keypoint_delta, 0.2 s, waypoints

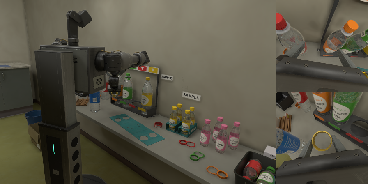R -190 449 1539, -7 70 71, 100 0 9, 63. L -292 334 1799, 58 68 45, 61 -1 -79, 110. Base. Camera 629, 1 27 96, 100 -4 0

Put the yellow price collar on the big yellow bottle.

R573416516493493501483493510 L448493545491499559442497510 B500500500
